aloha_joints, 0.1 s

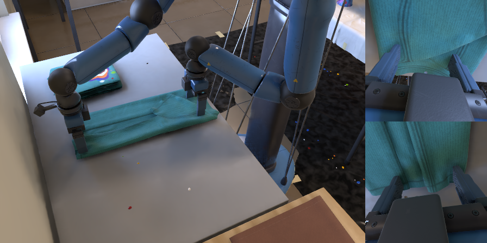R joints -20 45 36 0 -81 -155, 637 -10 22, 0 0 -100, 9 100 0, 91. L joints -54 -14 119 0 -105 49, 235 2 22, 0 0 -100, -9 -100 0, 88. Torso joints 654. Base. Camera 663 793 832, -31 -64 -71, -90 43 0
[-0.946, -0.244, 2.083, -0.002, -1.840, 0.860, 0.94, -0.354, 0.792, 0.630, -0.002, -1.418, -2.699, 0.97, 0.654, 0.000, 0.000, 0.000]

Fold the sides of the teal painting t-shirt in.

[-0.957, -0.247, 2.144, -0.015, -1.883, 0.831, 0.94, -0.357, 0.729, 0.808, -0.005, -1.517, -2.674, 0.97, 0.654, 0.000, 0.000, 0.000]
